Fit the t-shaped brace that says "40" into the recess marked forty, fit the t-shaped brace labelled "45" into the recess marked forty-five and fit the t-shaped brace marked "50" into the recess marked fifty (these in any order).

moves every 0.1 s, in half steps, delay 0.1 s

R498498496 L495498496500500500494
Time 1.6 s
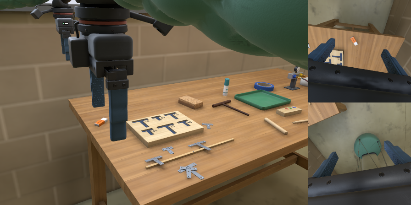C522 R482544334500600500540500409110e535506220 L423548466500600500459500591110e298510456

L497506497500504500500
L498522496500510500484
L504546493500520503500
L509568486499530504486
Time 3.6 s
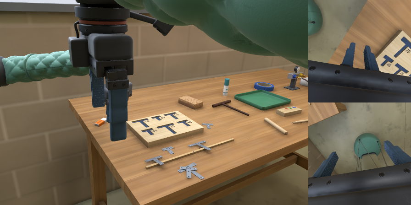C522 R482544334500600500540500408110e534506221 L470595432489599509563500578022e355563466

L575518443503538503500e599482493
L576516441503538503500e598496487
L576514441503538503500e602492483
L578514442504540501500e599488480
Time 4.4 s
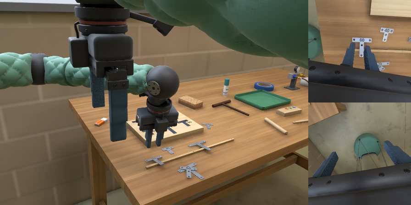C522 R482544334500600500540500408110e534506221 L503603409493598520595501531022e395557460

L578514442504538498500
L573514446506536499500
L567514449506534499500
L554512459504528498500
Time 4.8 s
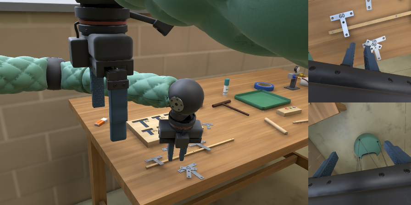C522 R482544334500600500540500409110e534506221 L520607398498597524600501504022e412559453

L539510468501520498500
L524506481501512498500
hold
L500498497
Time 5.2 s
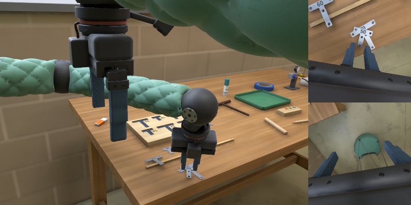C522 R482544334500600500540500408110e534506221 L527609392502597526600500491022e421560448

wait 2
L500496497
hold
L498494496
L498492496
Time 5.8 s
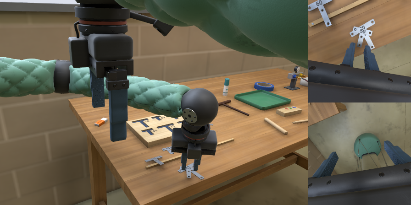C522 R482544334500600500540500408110e534506221 L527609392502597526600500491022e421560448

hold
hold
hold
L501508506
L503520513500502500500
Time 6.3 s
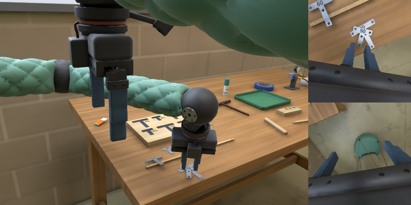C522 R482544334500600500540500409110e534506221 L527609392502597526600500491022e421559448

L501528511
L502528504
L498520499
L498512496e511502493
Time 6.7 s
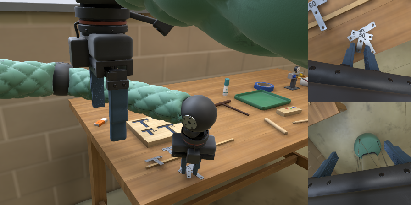C522 R482544334500600500540500408110e534506221 L528615394502597525600500490022e420562448

L498504496e511500493
hold
hold
R498498499 L498496499500500500488
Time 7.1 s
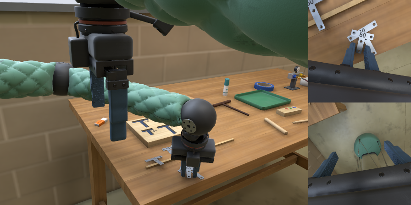C522 R482544334500600500540500408110e534506221 L528616394502597526600500490022e420562448

hold
hold
hold
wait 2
L500478497502500501497
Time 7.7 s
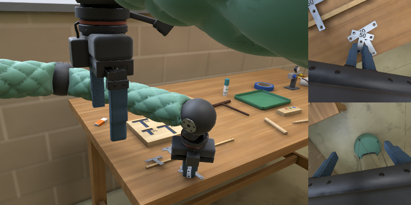C522 R482544334500600500540500409110e534506221 L528616394502597525600500490013e420562448

L500458503
L504440527500494500500
L507436558497488500500
L511450584496480499500
